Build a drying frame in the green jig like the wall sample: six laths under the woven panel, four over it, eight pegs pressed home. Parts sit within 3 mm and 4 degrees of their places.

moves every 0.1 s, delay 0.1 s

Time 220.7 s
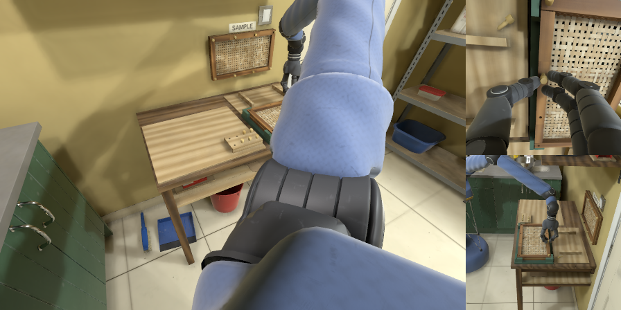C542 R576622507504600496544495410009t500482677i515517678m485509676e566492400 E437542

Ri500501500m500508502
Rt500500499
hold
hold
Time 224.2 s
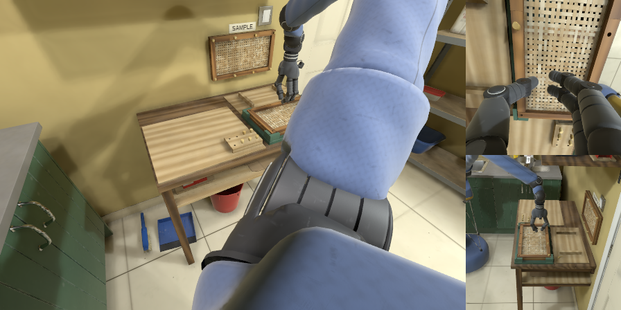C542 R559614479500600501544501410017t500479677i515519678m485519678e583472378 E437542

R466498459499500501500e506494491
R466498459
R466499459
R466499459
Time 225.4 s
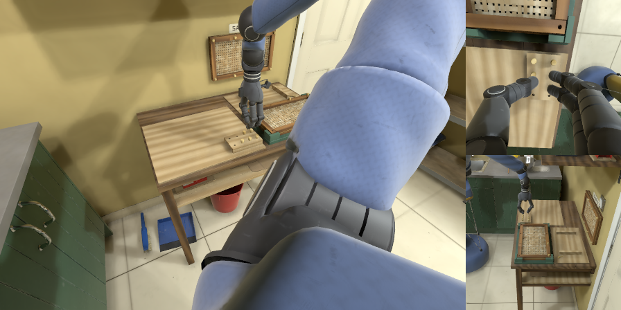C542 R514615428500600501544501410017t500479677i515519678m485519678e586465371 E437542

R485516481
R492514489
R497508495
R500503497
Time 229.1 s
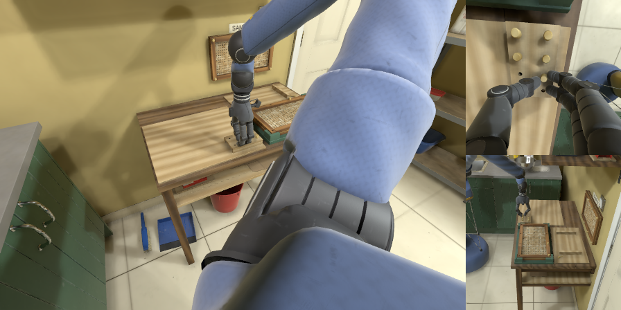C542 R508628421499600501544501410008t500484677i515515678m485515678e584472379 E437542

Ri500500499m500496500
Rt500499499m500495500
Rt500503499i500498500m500499500
Rt500507498i500496499m500498499
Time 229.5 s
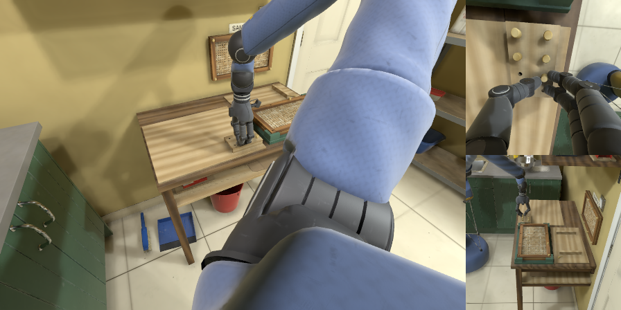C542 R508628421499600501544501410005t500485677i515516678m485510678e584472379 E437542

Rt500509497i500494498m500497498
Rt500508497i500492497m500496498
Ri500491497
hold
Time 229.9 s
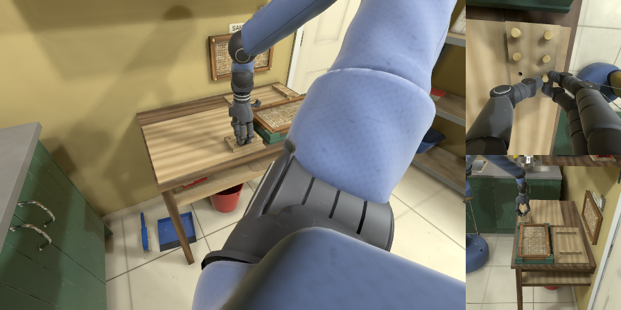C542 R508628421499600501544501410000t500489676i515516679m485507676e584472379 E437542

hold
R500493498
R501486498
R501475499
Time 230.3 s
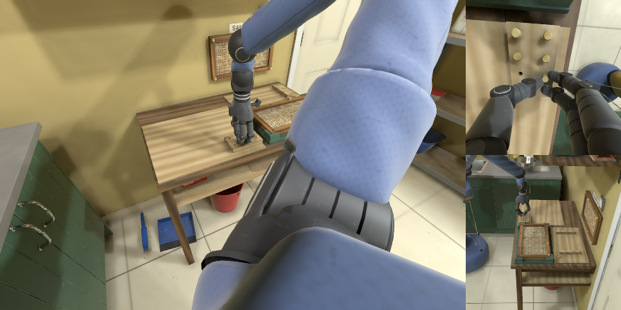C542 R509625421499600501544501410000t500489676i515516679m485506676e584471377 E437542

R501468500
R504466506
R507470513
R513478524
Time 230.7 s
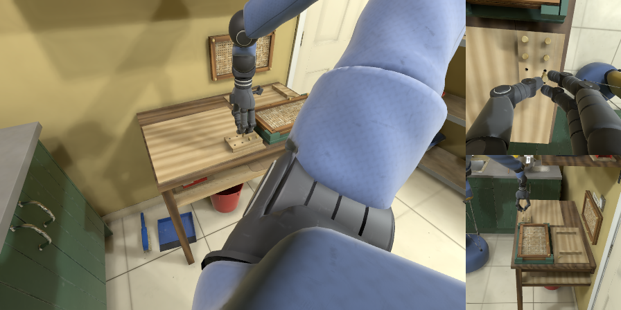C542 R510614423499600501544502410000t500489676i515516679m485506676e586465372 E437542

R518488533
R522494540499500499500
R524496543499500498500e488503512
R524497543499501498500e486504514
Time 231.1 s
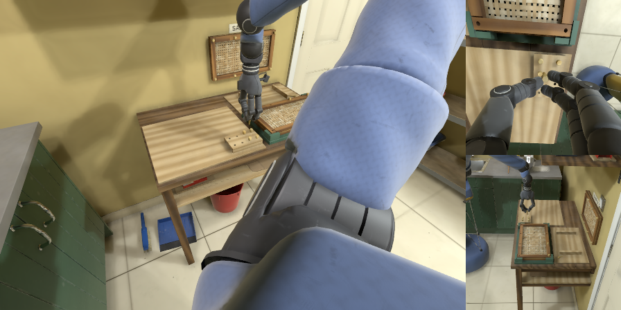C542 R519609441500600499544499410000t500489676i515516679m485506676e583464371 E437542

R523497543e486507516
R524498543500500498500e486509518
R525498544e483511520
R524498544500500498500t500505498i500490496e482512520
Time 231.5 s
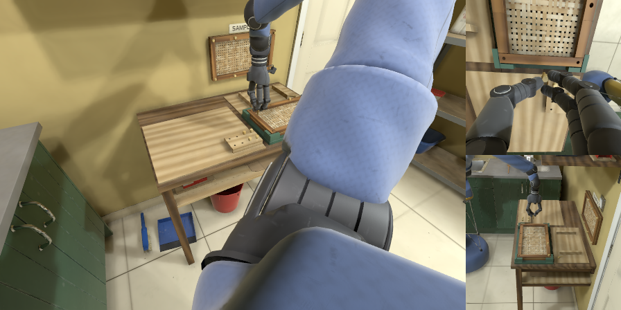C542 R530609460502600497543497410000t500489676i515516679m485506676e577466377 E437542

R524497544500500498500
R524497544500500498500
R524497543
R523498541500500499500
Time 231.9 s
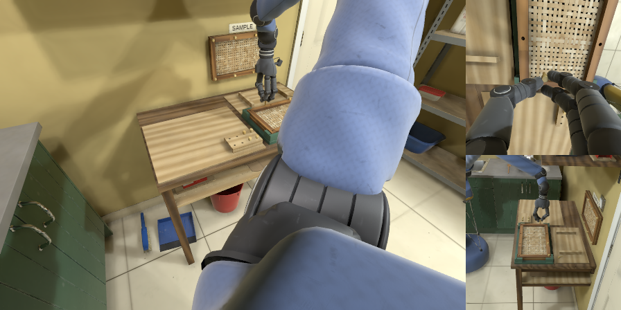C542 R539608477504600496543494410000t500489676i515516678m485506676e571469383 E437542

R521500537
R516504528501500499500
R511507518
R506509509
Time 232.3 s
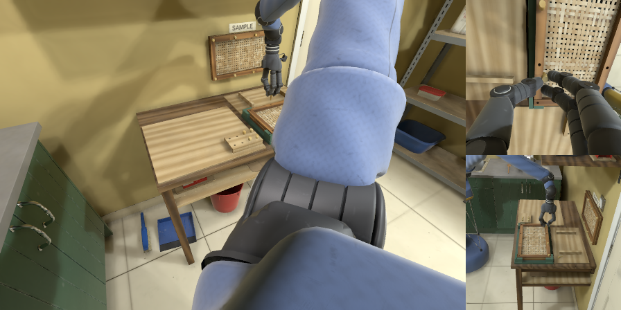C542 R547610492505600495543493410000t500489676i515516678m485506676e564476391 E437542

R503508503
R501505500
R500502499
hold
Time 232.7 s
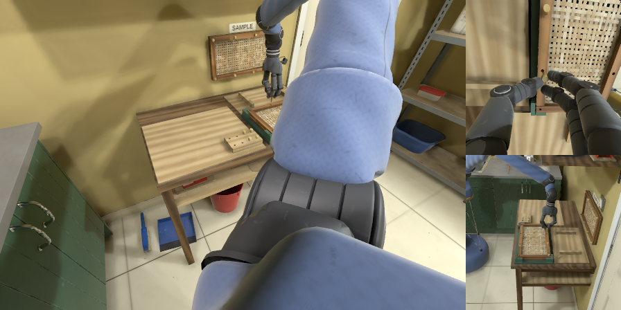C542 R548614494505600496543494410000t500489676i515516678m485506676e564479394 E437542

hold
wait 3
R500500499501500501500
R500502499
R501504499500500502500
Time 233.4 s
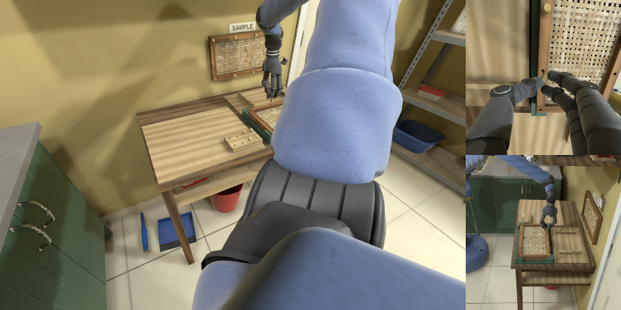C542 R548614494505600496543494410000t500489676i515516678m485506676e565479393 E437542

R501504499
R501504499
R500503499
R500503499
